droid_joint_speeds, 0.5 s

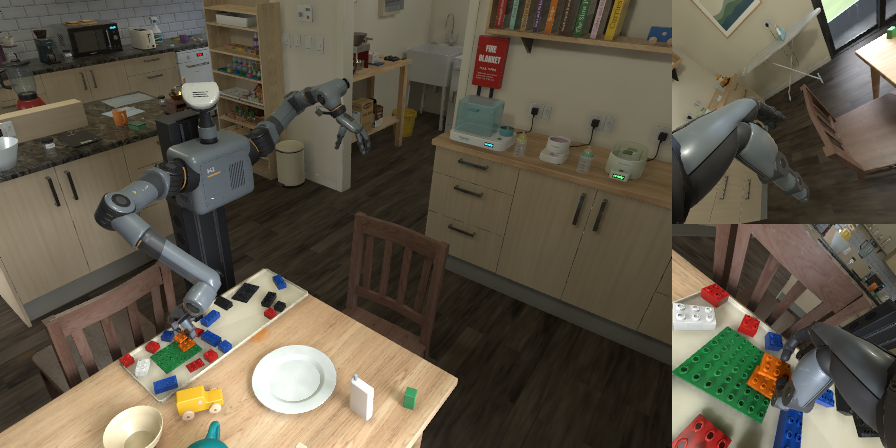R joints 76 83 -104 99 113 -89 -158, 404 -435 47, 0 1 -100, -100 0 0, 14, tips 17 24 108, 26 66 110, 6 45 63, -14 42 57. L joints 97 125 -70 115 -81 78 -151, 432 378 432, 1 0 -100, -97 -26 -1, 96, tips 17 13 122, 29 -106 123, 6 -107 125, -18 -107 121. Torso joints 608. Base. Camera 1450 -943 1106, -54 66 -52, 77 64 0

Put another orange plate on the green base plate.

[-0.13, -0.11, 0.01, -0.53, 0.17, -0.01, -0.16, 1.00, 0.000, 0.000, 0.000, 0.000, 0.000, 0.000, 0.000, 0.000, 0.000, 0.000, 0.000, 0.000, 0.00, 0.00, 0.00, 0.00, 0.00, 0.00, 0.00, 0.00, 0.000, 0.000, 0.000, 0.000, 0.000, 0.000, 0.000, 0.000, 0.000, 0.000, 0.000, 0.000, 0.000, 0.000, 0.000, 0.000]
